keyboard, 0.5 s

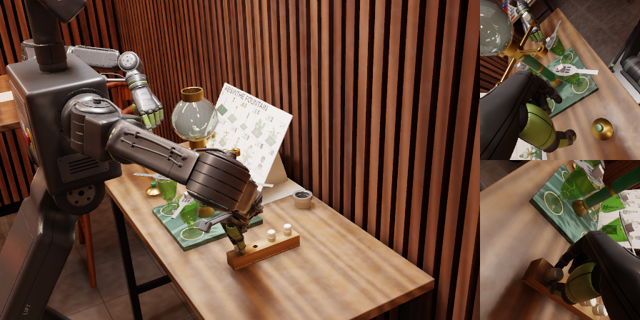R -59 800 1176, 18 98 11, -48 -1 88, 7, tips 15 31 125, 16 62 125, 6 44 74, -10 40 66, -22 39 60. L -335 644 1586, 0 100 0, -49 0 87, 30, tips 15 -16 125, 15 -78 126, 7 -44 74, -10 -40 66, -21 -39 60. Base. Camera 858, -3 43 90, 100 7 0

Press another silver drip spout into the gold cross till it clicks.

R> r17 w1 x7 thumb 2 19 -8 index 3 -17 -8 middle 0 0 -4 ring 0 0 -5 little 2 0 -5
